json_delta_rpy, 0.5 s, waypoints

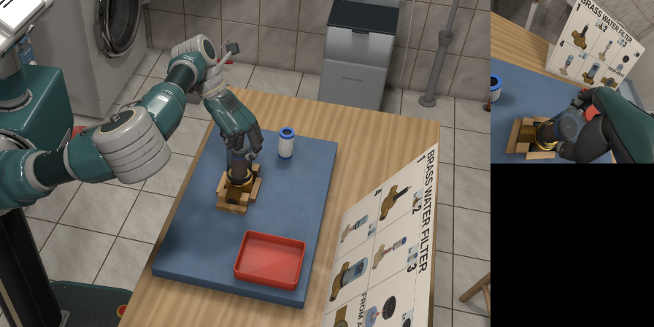R 489 92 168, 0 0 -100, 87 -49 0, 49, tips 16 15 124, 24 79 125, 6 79 125, -10 40 61, -21 40 54. Camera 628 -849 1061, -9 70 -70, 99 15 1

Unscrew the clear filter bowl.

{"arm": {"position": {"x": 0.0, "y": -1.0, "z": 1.6}, "rotation": {"roll": 0.3, "pitch": -0.3, "yaw": 63.5}, "grip": 0.37, "thumb": {"thumb_x": -1.3, "thumb_y": 8.4, "thumb_z": -0.9}, "index": {"index_x": -1.2, "index_y": -5.5, "index_z": -0.5}, "middle": {"middle_x": 0.8, "middle_y": -4.6, "middle_z": -0.6}, "ring": {"ring_x": 0.0, "ring_y": 1.0, "ring_z": -3.6}, "little": {"little_x": -0.2, "little_y": 1.1, "little_z": -2.6}}}
